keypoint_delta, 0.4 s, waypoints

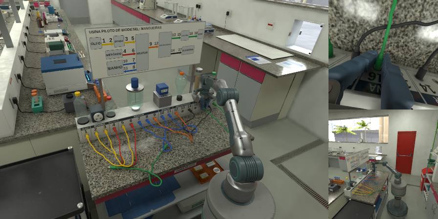R 347 905 1410, 2 100 -2, -90 0 -43, 16. Base. Camera 962, 2 55 83, 100 -4 0

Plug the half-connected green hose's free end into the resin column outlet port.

R499500499511500508487500496 B500500500
